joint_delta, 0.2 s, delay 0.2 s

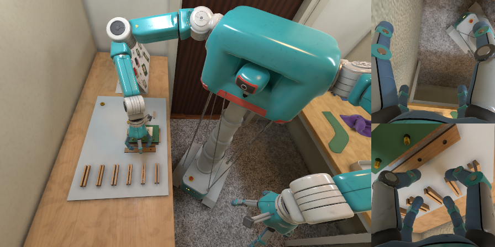R joints 48 68 -79 106 64 -43 9, 432 -306 76, 25 22 -94, 65 68 33, 50, tips 0 -32 123, 32 0 123, 0 32 123, -32 0 123. L joints 97 46 -94 83 -73 76 -37, 518 179 298, 0 0 -100, 0 -100 0, 126, tips 0 73 123, 73 0 123, 0 -73 123, -73 0 123. Torso joints 606. Base. Camera 714 -18 793, -57 -20 -79, -48 87 13

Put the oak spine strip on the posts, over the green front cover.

R586421432415582372240501t500500500i500500500m500500500r499500500 B500500500
